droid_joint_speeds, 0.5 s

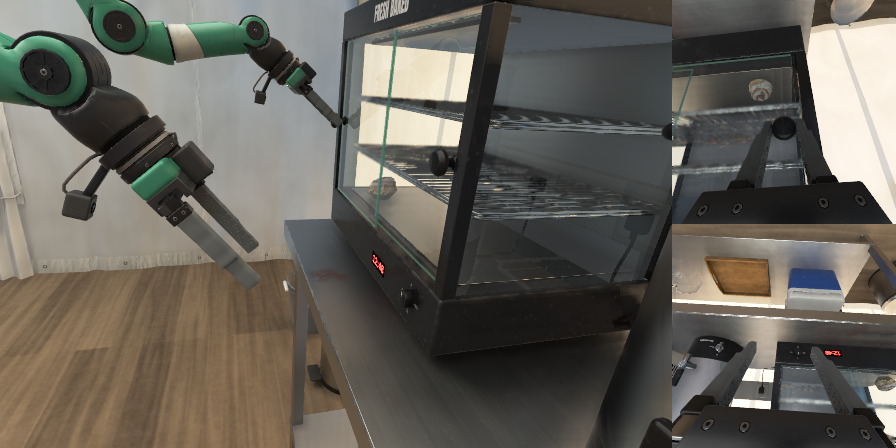R joints 3 -19 105 0 -46 0, 321 -217 1041, 64 -3 -77, 5 100 0, 80. L joints 11 18 83 11 -53 -14, 540 260 1151, 75 -2 -66, 1 100 -2, 34. Torso joints 580. Camera 304 -628 1237, 26 90 -35, 97 -25 7

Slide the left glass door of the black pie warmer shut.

[-0.01, 0.00, 0.00, -0.01, 0.00, 0.01, 0.00, 0.01, 0.00, 0.00, 0.00, 0.00, -0.02, 0.37, 0.000]
